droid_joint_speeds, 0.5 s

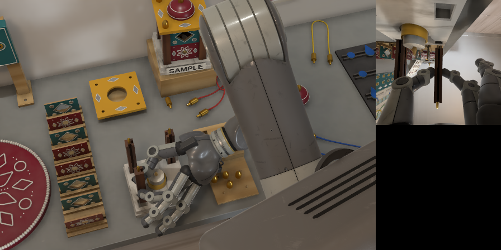R joints -8 37 -27 138 56 97 69, 437 137 926, 17 89 -43, -98 20 2, 12, tips 0 -19 175, 30 95 176, 0 16 177, -30 94 176. Torso joints 740. Base. Camera -81 334 1931, 50 -29 -82, -49 -87 1

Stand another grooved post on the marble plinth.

[-0.01, 0.10, 0.01, -0.04, 0.02, 0.03, -0.05, 1.00, 0.000, 0.000, 0.000, 0.000, 0.000, 0.000, 0.000, 0.000, 0.000, 0.000, 0.000, 0.000, 0.002, 0.000, 0.000, 0.000]
